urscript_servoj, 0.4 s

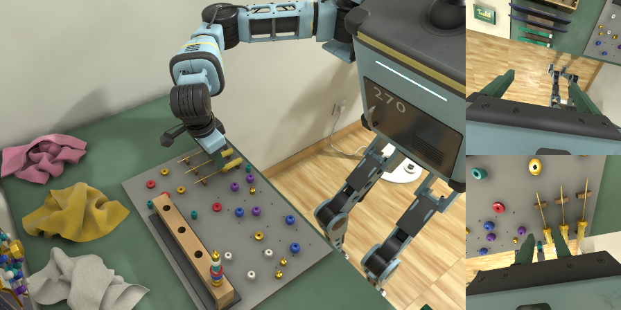R joints 111 42 -88 92 96 -96 -129, 501 -231 85, -24 2 -97, 0 -100 -2, 35. L joints 24 128 29 119 134 -89 40, 356 325 352, 0 0 -100, 0 -100 0, 110. Torso joints 399. Base. Camera 821 311 743, -40 -57 -72, -82 57 0
servoj([1.9385, 0.7298, -1.5371, 1.6089, 1.6836, -1.6752, -2.2559]) # right
rq_move(173) # right
servoj([0.4126, 2.2369, 0.5021, 2.0725, 2.3390, -1.5545, 0.6918]) # left
rq_move(0) # left
set_torso([0.399])
set_base([0.000, 0.000, 0.0000])

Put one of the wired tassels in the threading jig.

servoj([1.8885, 0.7043, -1.5524, 1.5307, 1.7178, -1.6954, -2.3053]) # right
set_base([0.000, 0.000, -0.0001])
